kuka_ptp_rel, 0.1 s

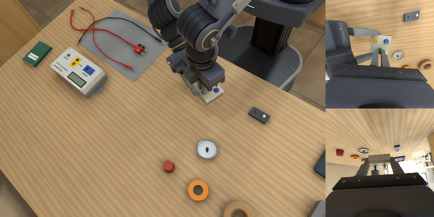R joints -2 69 39 79 -27 24 -45, 541 189 886, 13 74 -66, -99 17 0, 60. L joints -10 42 -10 77 -16 63 2, 560 205 917, 0 1 -100, 15 99 1, 7. Torso joints 483. Camera 800 460 1519, -18 -43 -89, -73 66 -17

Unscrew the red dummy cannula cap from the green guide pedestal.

R: GRIP(49.9)
L: PTP_REL {A1 -1.46, A2 0.25, A3 -2.58, A4 0.03, A5 2.01, A6 -0.28, A7 10.40}
L: GRIP(0.0)
